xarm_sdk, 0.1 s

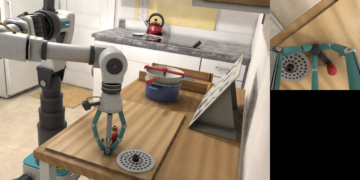R 550 -460 30, 0 0 -100, -41 91 0, 18, tips 0 -14 199, 13 8 199, -14 8 199. Base. Camera 861 -1174 531, -29 89 -35, 94 34 8
arm.set_servo_cartesian([550.1, -459.9, 29.8, 180.0, -0.2, -156.0])
arm.set_gripper_position(86)
arm.move_thumb(0.0, -14.1, 198.6)
arm.move_index(13.4, 7.7, 199.2)
arm.move_middle(-14.1, 7.9, 199.0)
base.move(0.0, 0.0, 0.0)

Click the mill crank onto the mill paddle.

arm.set_servo_cartesian([550.6, -459.1, 33.2, 180.0, -0.2, -156.0])
arm.set_gripper_position(10)
arm.move_thumb(0.0, 3.9, 191.6)
arm.move_index(-12.2, -7.1, 187.5)
arm.move_middle(11.5, -6.9, 187.2)
